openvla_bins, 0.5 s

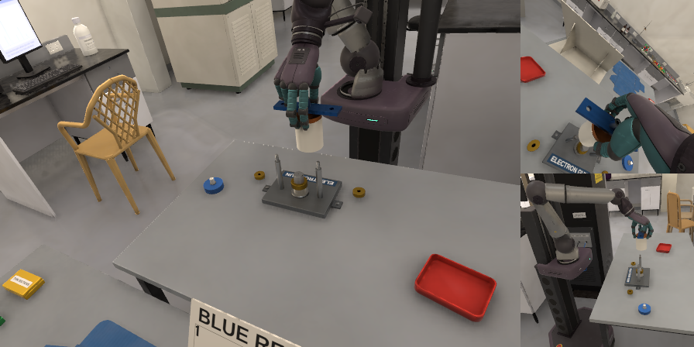R 96 -119 695, 15 79 60, -46 59 -66, 50, tips 15 12 125, 24 77 126, 6 77 126, -10 42 57, -22 41 51. Base. Camera 578, -15 -79 -60

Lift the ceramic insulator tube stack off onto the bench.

186 197 125 128 128 128 94 128 128 128 128 128 128 128 128 128 128 128 128 128 129 127 128 128 128
